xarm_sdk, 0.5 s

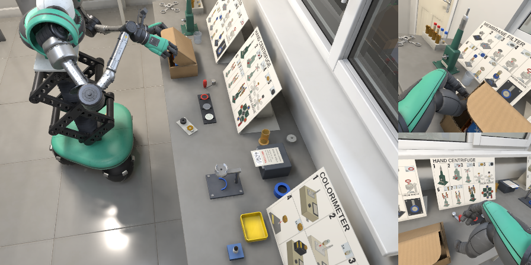R 517 -174 972, 38 39 -84, 78 -62 7, 42, tips 15 18 124, 24 76 126, 6 75 125, -10 40 66, -22 39 60. L 547 76 871, 78 -40 -49, -46 -89 0, 0, tips 16 -37 125, 17 -53 126, 6 -45 64, -10 -42 57, -22 -42 52. Base. Camera 463 -1426 1933, 9 61 -78, 99 -16 -1
right.set_servo_cartesian([516.9, -174.4, 972.4, 175.5, -32.7, 54.1])
right.set_gripper_position(370)
right.move_thumb(15.2, 18.4, 124.3)
right.move_index(24.0, 75.5, 125.6)
right.move_middle(6.1, 75.0, 125.1)
right.move_ring(-9.8, 40.1, 65.9)
right.move_little(-21.6, 38.8, 59.8)
left.set_servo_cartesian([546.8, 76.2, 870.7, -179.5, -60.8, -27.7])
left.set_gripper_position(0)
left.move_thumb(15.9, -37.4, 124.8)
left.move_index(16.7, -53.2, 126.1)
left.move_middle(6.3, -44.8, 63.9)
left.move_ring(-10.2, -42.5, 57.1)
left.move_little(-22.2, -41.9, 52.0)
base.move(0.0, 0.0, 0.0)

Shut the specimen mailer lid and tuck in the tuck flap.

right.set_servo_cartesian([544.7, -105.5, 971.1, 180.1, -17.0, 66.1])
right.set_gripper_position(369)
right.move_thumb(15.4, 18.3, 124.4)
right.move_index(23.7, 75.8, 125.7)
right.move_middle(6.1, 74.6, 125.4)
right.move_ring(-9.9, 40.0, 65.2)
right.move_little(-21.4, 38.8, 59.9)
left.set_servo_cartesian([547.2, 75.4, 868.9, -179.8, -60.5, -27.7])
left.move_thumb(16.0, -47.2, 121.7)
left.move_index(18.1, -43.3, 123.0)
left.move_middle(6.3, -44.3, 63.2)
left.move_ring(-10.3, -42.6, 57.1)
left.move_little(-21.9, -41.9, 52.0)
